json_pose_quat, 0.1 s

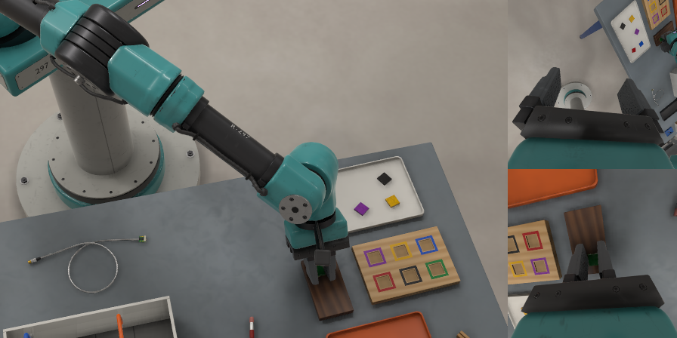R 871 -92 834, 46 -24 -86, -48 -88 -1, 19. L 603 284 1077, 42 -11 -90, 21 -95 22, 94. Camera 1207 -589 2094, -38 37 -85, 69 73 1
{"right": {"position": [0.871, -0.092, 0.834], "rotation": [0.062, 0.933, -0.238, 0.262], "gripper": 0.019}, "left": {"position": [0.603, 0.284, 1.077], "rotation": [0.085, 0.967, 0.127, 0.204], "gripper": 0.094}}

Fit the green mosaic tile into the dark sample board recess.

{"right": {"position": [0.871, -0.092, 0.831], "gripper": 0.000}}
